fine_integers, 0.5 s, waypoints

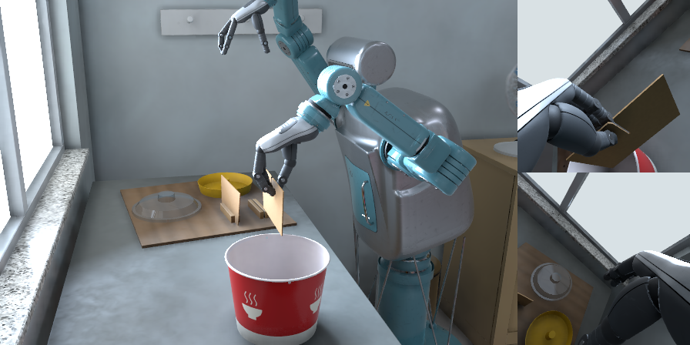R 507 -45 429, 0 0 -100, 100 0 0, 96, tips 15 -12 123, 21 106 124, 4 106 125. L 552 521 229, 4 0 -100, -100 -3 -4, 0, tips 15 -42 124, 24 -53 125, 6 -53 125. Base. Camera 774 1476 574, -19 -93 -31, -98 20 0
50670,-4492,42892,22217,22210,2,9600,1501,-1202,12307,2122,10563,12425,403,10632,12533,55234,52114,22943,-22264,21708,-474,0,1490,-4164,12371,2353,-5315,12499,593,-5331,12453,0,0,0

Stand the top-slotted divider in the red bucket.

50678,-4537,42861,22220,22210,-5,9600,1500,-1198,12309,2123,10560,12426,403,10630,12534,56710,62650,22785,-21786,21947,-548,0,1690,-5963,11571,2119,-4308,12072,535,-4451,12009,-27,-7,2
